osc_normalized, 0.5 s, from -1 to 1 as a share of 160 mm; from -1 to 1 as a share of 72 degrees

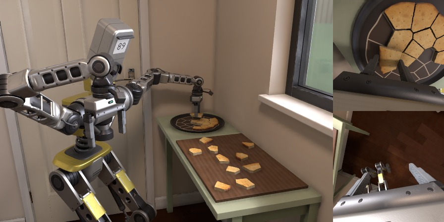R 357 -345 317, 0 0 -100, -13 -99 0, 110. L 198 716 50, 0 -1 -100, 19 -98 1, 53. Base. Camera 900 -971 650, -46 83 -31, 88 48 -2

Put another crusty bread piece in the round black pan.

[0.000, 0.000, 0.000, 0.000, 0.000, 0.000, -1.00, -0.066, 0.232, -0.039, -0.002, -0.001, -0.103, 0.05, 0.000, 0.000, 0.000]
